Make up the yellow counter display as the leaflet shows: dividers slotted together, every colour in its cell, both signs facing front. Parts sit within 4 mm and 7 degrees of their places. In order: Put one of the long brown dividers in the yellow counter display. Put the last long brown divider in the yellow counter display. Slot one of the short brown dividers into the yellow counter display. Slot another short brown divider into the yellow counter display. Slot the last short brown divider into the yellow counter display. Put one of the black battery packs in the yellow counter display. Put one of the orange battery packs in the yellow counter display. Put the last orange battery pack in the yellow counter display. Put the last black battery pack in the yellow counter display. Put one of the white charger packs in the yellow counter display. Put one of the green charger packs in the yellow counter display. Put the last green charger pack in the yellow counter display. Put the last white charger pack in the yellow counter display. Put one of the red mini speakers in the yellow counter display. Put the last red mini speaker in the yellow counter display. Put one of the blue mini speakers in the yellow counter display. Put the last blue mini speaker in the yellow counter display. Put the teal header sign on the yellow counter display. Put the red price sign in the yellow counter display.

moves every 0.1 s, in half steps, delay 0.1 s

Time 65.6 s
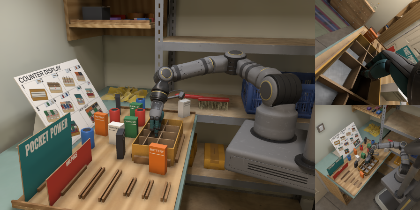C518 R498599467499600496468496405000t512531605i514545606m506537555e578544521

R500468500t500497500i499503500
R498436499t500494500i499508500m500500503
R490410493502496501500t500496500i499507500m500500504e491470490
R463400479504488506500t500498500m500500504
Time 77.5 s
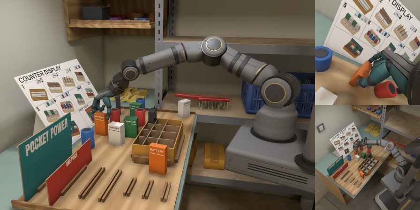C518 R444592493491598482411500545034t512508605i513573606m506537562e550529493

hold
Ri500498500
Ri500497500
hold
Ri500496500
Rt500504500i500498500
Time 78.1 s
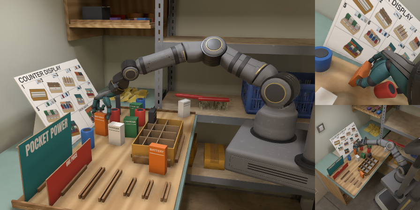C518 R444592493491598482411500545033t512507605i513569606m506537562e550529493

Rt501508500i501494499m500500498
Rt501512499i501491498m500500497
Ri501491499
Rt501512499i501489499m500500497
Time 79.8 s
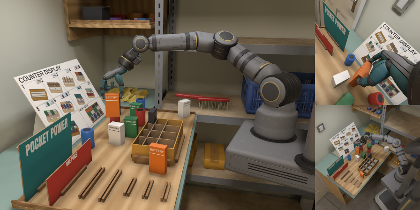C518 R457569483502598480400500492031t512509604i512568605m506538553e561525504

R571486449498412499500
R571486449498412499500
R571486449498412499500e484530502
R571488449499412497500e476530494
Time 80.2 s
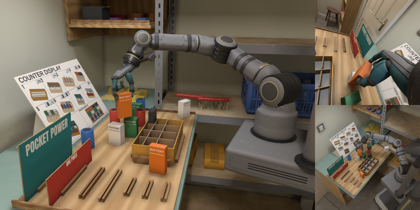C518 R471566474512598484419500441031t512509604i512568605m506538553e562530507

R570496450499414497500
R570518452499418497500
R561538457498426499500
R544552469498448499500
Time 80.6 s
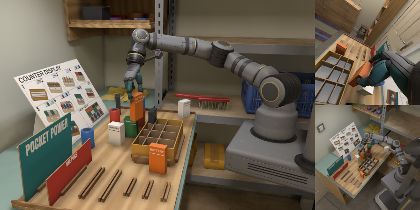C518 R482566466518598491456500410031t512509604i512568605m506538553e559534507

R525550483500470500500
R511534494501488498500
hold
hold
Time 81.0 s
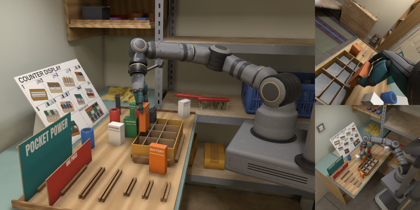C518 R488574462520598496478500402031t512509604i512568605m506538553e557538507

hold
hold
hold
hold
hold
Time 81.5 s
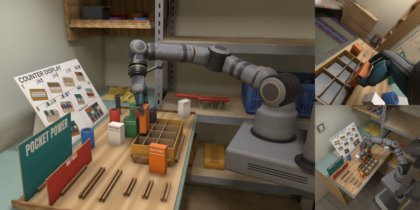C518 R488574462521598496479500402031t512509604i512568605m506538553e557538507

hold
R500504500
R501512498
R501528498
R503540499
R502550501
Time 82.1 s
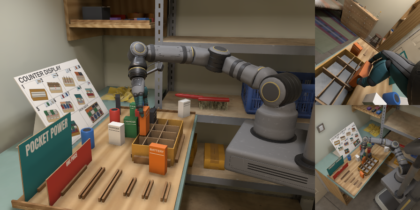C518 R488577462521598496479500402031t512509604i512568605m506538553e557539507

R502552501
R500546500e499526506
R500536500
R500522500
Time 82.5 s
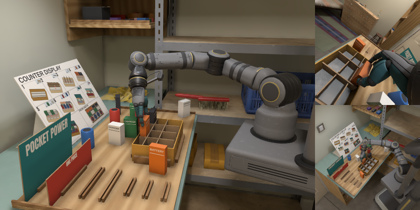C518 R488585462521598496479500402031t512509604i512568605m506538553e557542508

R502512501
hold
hold
R500500500
hold
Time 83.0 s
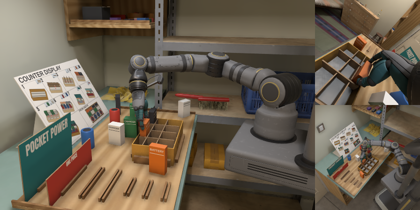C518 R488588462521598496479500402031t512509604i512568605m506538553e557544509

hold
hold
Rt499509499i501491499
R502498501t500503500i501497500
Rt500499500i500501500
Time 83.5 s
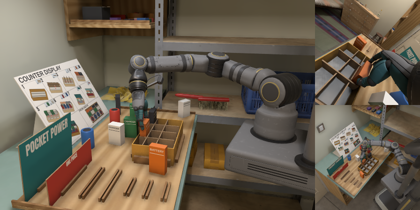C518 R488588462521598496479500402031t512509604i512568605m506538553e557544509

R501496503i500501500
R499482502t500498500i499502500
R500462500t500498500i500502500
R503428493499500502500t500495500i500506500m500500501
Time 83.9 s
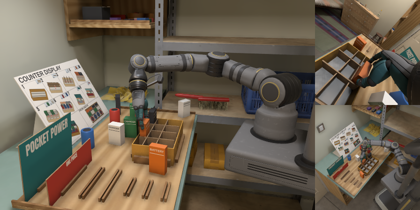C518 R488587462521598496479500402034t512507604i512570605m506538553e557544509

R509404480501502507500m500499505
R521410444504508520500t501497500m500500505e530448507
R534442405508514530500t501503500i500498500m499499508
R545492375511518540500t501510500i501491500
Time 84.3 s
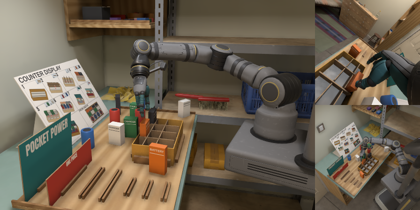C518 R489573457515599497477500403041t512503604i512576605m506537557e559537508

R550532364512518542500t500511500i500489500m500500504
R549554366512518542500t500503500i500498500m500500501
R545560375511516538500i500499500e518424464
R535554406507512529500t500502500i500497500e507434459
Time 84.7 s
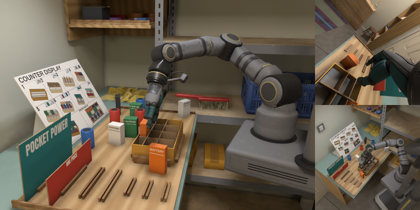C518 R496577435491600504466501406028t513511605i512568606m505536562e567527509

R524546441504508520500e500454465
R512530473t500501500i500498500e498476479
Rt500505499i500494499m500500499e498490490
Rt500502500i500499500m500501500
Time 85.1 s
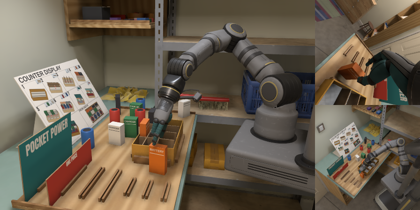C518 R500584425481598508462500408025t513513605i513564606m505536562e567518503

Rt500501500
Ri500502500m500500501
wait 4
R500514500
R500528500t500503500i500498500
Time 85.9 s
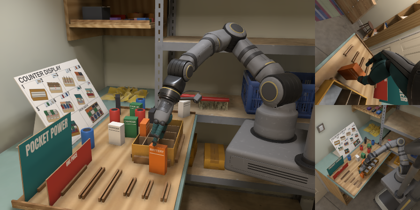C518 R500584425481598508462500408023t513515604i513564605m505536563e567518503

R502542501t500505500i500495500
R501542503500498500500t500505500
R501530503t500505500i500495500
Rt500504500i500495500
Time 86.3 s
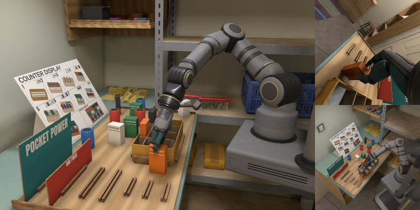C518 R500591425481598508462500407016t513519604i513560605m505536562e566518502

Rt500504500i500495500
Rt500504500i500495500
R501500503t500504500i500495500
Rt500501500i500499500
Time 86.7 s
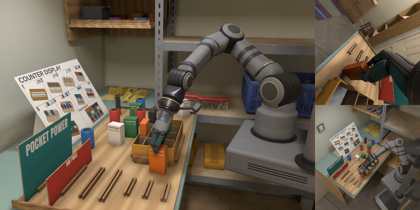C518 R500592425481598508463500407010t513523605i513555606m505536562e565519502

R501492503t500505499i500495499m500500499
R499476502t501509497i502491497m500500497
R499446502500502500500t501511497i502489497
R498408504500506500500m500500497
R493388510500520500500t501512497i501489497m500500497
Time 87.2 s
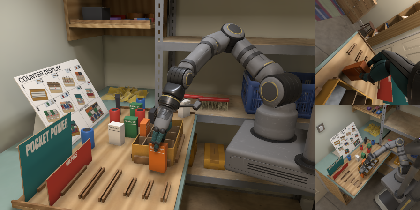C518 R500589425481598508462500407009t513524604i513554605m505537560e566518502

R486388522500538500500e548448480
R479408532500558500500m500500497e555432461
R474434539500570500500
R470456542500578500500
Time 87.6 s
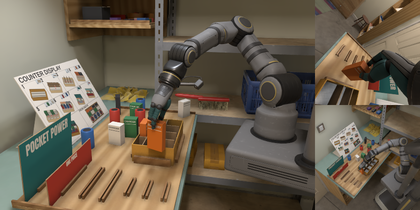C518 R498572428482598511447500415008t513524604i513554606m505537557e574511500

R470474543500580500500t501511497i502488496m500500498
R469484545500580500500
R471492546500580500500
R469496545500580500500m500501498
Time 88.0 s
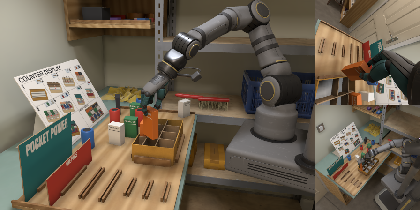C518 R493566435490598518415501447008t513524604i513553605m505537555e581498486

R469498545499580502500
R469508545501580503500e472496450
R471524546501578503500
R474538539502566501500
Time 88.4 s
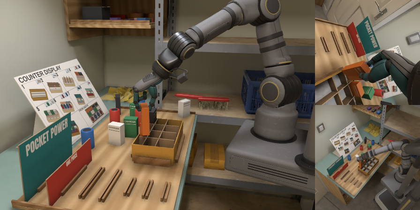C518 R489566442498598520401501484009t513524604i513553605m505538553e581494472

R481548527502544501500
R492542514502524501500
hold
R501510503500502500500
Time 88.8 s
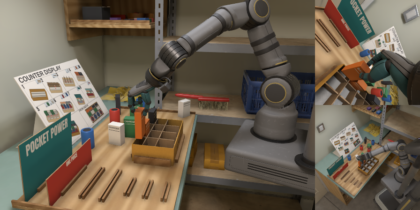C518 R485573448504598520402500520009t513524604i513553605m505538553e573497472

R501502503
hold
hold
hold
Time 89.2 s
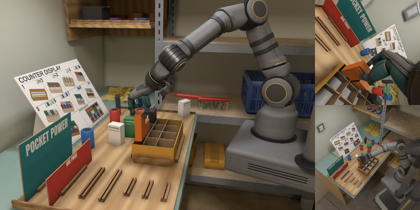C518 R485574448504598520402500521009t513524604i513553605m505538553e572497472

hold
hold
hold
R502508501499502502500
R502516501498502504500
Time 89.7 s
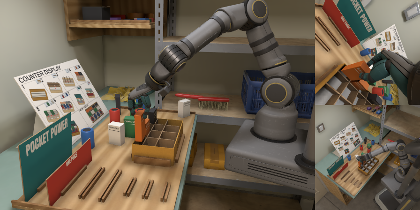C518 R485574448504598520402500521009t513524604i513553605m505538553e572497472

R502528501
R499534502
R501544503
R501548503
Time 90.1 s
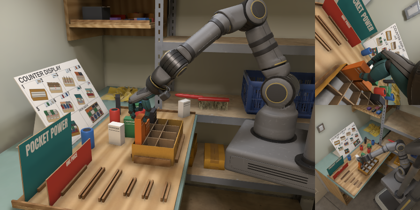C518 R485578448503598520402499522009t513524604i513553605m505538553e571498472

R501544503
R501536503
R501524503
R501514503
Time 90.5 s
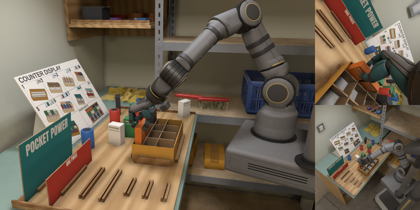C518 R485586448503598520402499522009t513524604i513553605m505538553e567500472

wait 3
Rt500506499i500494499
R499498502t500499500i500499500
Ri500501500
R499496502t500498500i500501500
R501482503t500498500i500502500
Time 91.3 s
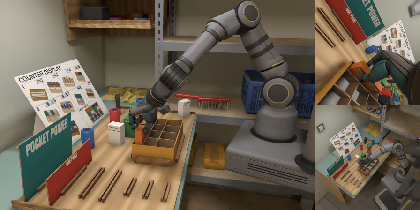C518 R485587448503598520402499522012t513522605i513555606m505538553e566500472

R501460503t500498500i500503500
R498424510t500495500i500506500m500499504e538480499
R493396525502498501500t500496500m500500505e550476501
R484396561505494504500m500500505
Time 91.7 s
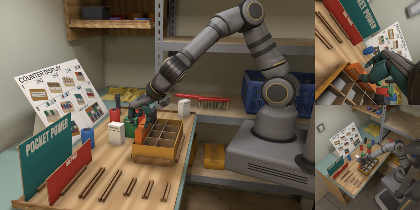C518 R485582448503598520402499522015t513520605i513558606m505537553e569499472

R471416599507488508500i500501500m500500505
R461458631509484509500t500497500i500503500m500500504
R455492649510482511500m500500504
R455516655510482511500m500500502
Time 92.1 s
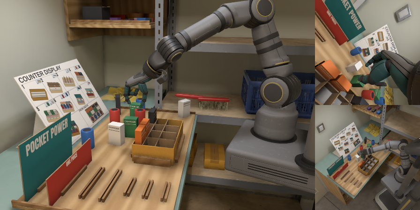C518 R480567464498597524401494515021t513516605i513563606m505537560e577496474

R454524657511482514500
R455526655511482514500e487530569
R457526656511482514500
R456526658510482513500
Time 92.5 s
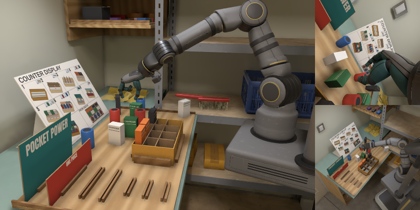C518 R472571490488595529401486504023t512515605i513564606m505537562e576499482

R456526658510482513500
R456528658509482515500
R454528657511482516500
R454526657511482516500
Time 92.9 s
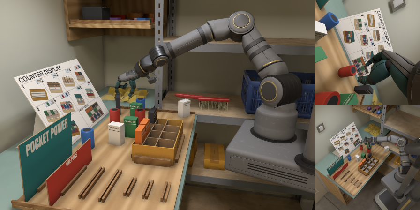C518 R464575515478592532402480493023t512515605i513564606m505537562e573508497

R452524656511482516500
R456524653508484517500
R460524642506484516500
R472528612503488512500
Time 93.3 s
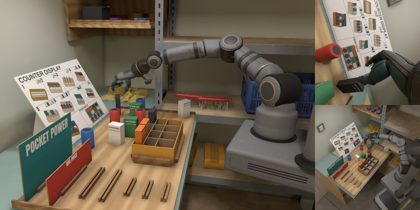C518 R455579540467588534406472482023t512515605i513564606m505537562e571529513

R482528575503492508500
R491520540
hold
hold
